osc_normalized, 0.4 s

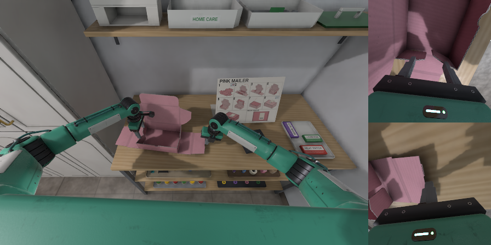R 557 -118 39, 1 15 -99, -9 -98 -15, 0. L 591 275 86, 0 -1 -100, -100 6 0, 69. Base. Head 2 52. Camera 129 1 779, 61 2 -79, 4 -100 0

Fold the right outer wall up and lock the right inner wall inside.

[0.018, 0.185, 0.202, 0.468, -0.042, -0.005, 1.00, -0.002, -0.003, 0.002, 0.000, 0.000, 0.000, -0.27, 0.000, 0.000, 0.000, 0.000, 0.000]
